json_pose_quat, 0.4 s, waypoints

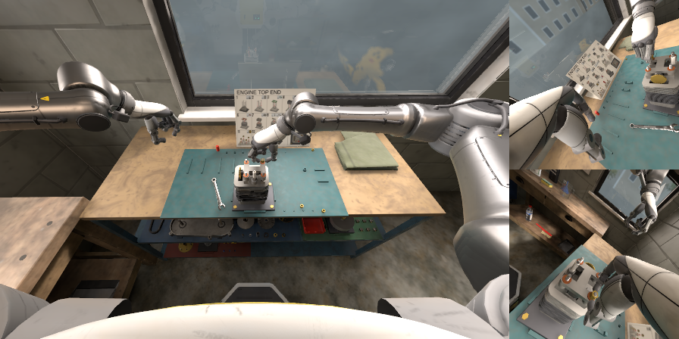R 557 -30 206, 1 1 -100, -2 100 1, 8, tips 17 34 122, 18 68 124, 7 47 72, -11 45 64. L 581 287 296, 0 0 -100, -81 58 0, 13, tips 16 -30 123, 18 -72 124, 7 -47 80, -11 -44 71. Base. Head 0 50. Camera 133 2 668, 64 0 -77, 0 -100 0
{"right": {"position": [0.557, -0.030, 0.206], "rotation": [0.004, -0.012, 1.000, 0.007], "gripper": 0.008, "thumb": [0.017, 0.034, 0.122], "index": [0.018, 0.068, 0.124], "middle": [0.007, 0.047, 0.072], "ring": [-0.011, 0.045, 0.064]}, "left": {"position": [0.581, 0.287, 0.296], "rotation": [0.002, 0.458, -0.889, -0.001], "gripper": 0.013, "thumb": [0.016, -0.030, 0.123], "index": [0.018, -0.072, 0.124], "middle": [0.007, -0.047, 0.080], "ring": [-0.011, -0.044, 0.071]}, "base": [0.000, 0.000, 0.000], "head": [-0.002, 0.873]}

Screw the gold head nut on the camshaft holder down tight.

{"right": {"position": [0.556, -0.027, 0.208], "rotation": [-0.006, -0.341, 0.940, 0.015], "gripper": 0.009, "thumb": [0.017, 0.033, 0.122], "index": [0.018, 0.069, 0.124], "middle": [0.007, 0.047, 0.079], "ring": [-0.011, 0.044, 0.070]}}
